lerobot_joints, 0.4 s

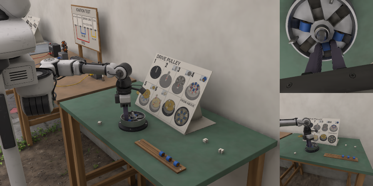R joints -75 92 88 124 -93 -90 153, 629 87 46, 0 -1 -100, -38 -93 1, 18. Torso joints 628. Base. Camera 104 -1110 676, 42 83 -37, 89 -46 -4
{"j1.pos": -75.2, "j2.pos": 92.1, "j3.pos": 87.8, "j4.pos": 124.3, "j5.pos": -93.4, "j6.pos": -90.0, "j7.pos": 153.0, "grip.pos": 17, "t1.pos": 628.2, "forward.pos": 0.0, "left.pos": 0.0, "turn_left.pos": 0.0}

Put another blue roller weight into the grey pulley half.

{"j1.pos": -75.1, "j2.pos": 93.3, "j3.pos": 85.0, "j4.pos": 124.0, "j5.pos": -95.9, "j6.pos": -91.6, "j7.pos": 152.9, "grip.pos": 17, "t1.pos": 628.3, "forward.pos": 0.0, "left.pos": -0.2, "turn_left.pos": 0.0}
